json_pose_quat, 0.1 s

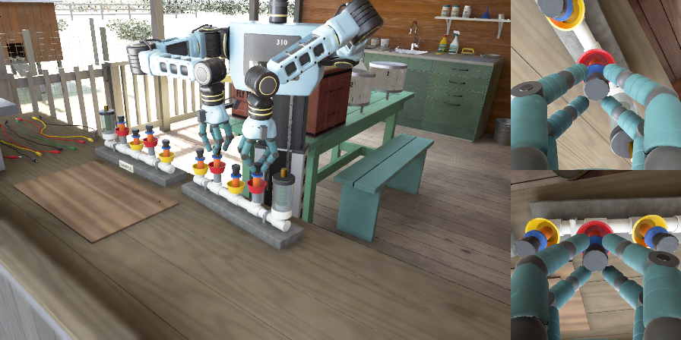R 418 -73 1064, -8 4 -100, 49 87 0, 11, tips 19 -13 131, 19 14 131, -19 14 131, -19 -13 131. L 500 78 1065, -7 -4 -100, -52 85 0, 13, tips 19 15 131, 19 -15 131, -19 -15 131, -19 14 131. Base. Camera 1413 355 1465, -88 -27 -40, -31 95 3
{"right": {"position": [0.418, -0.073, 1.064], "rotation": [0.044, -0.255, -0.966, -0.009], "gripper": 0.011, "thumb": [0.019, -0.013, 0.131], "index": [0.019, 0.014, 0.131], "middle": [-0.019, 0.014, 0.131], "ring": [-0.019, -0.013, 0.131]}, "left": {"position": [0.500, 0.078, 1.065], "rotation": [0.041, 0.270, -0.962, 0.011], "gripper": 0.013, "thumb": [0.019, 0.015, 0.131], "index": [0.019, -0.015, 0.131], "middle": [-0.019, -0.015, 0.131], "ring": [-0.019, 0.014, 0.131]}, "base": [0.000, 0.000, 0.000]}

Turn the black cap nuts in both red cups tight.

{"right": {"position": [0.418, -0.073, 1.065], "rotation": [0.044, -0.264, -0.963, -0.010], "gripper": 0.002, "thumb": [0.019, -0.008, 0.131], "index": [0.019, 0.009, 0.131], "middle": [-0.019, 0.009, 0.131], "ring": [-0.019, -0.007, 0.131]}, "left": {"rotation": [0.041, 0.262, -0.964, 0.011], "gripper": 0.005, "thumb": [0.019, 0.010, 0.131], "index": [0.019, -0.010, 0.131], "middle": [-0.019, -0.010, 0.131], "ring": [-0.019, 0.009, 0.131]}}
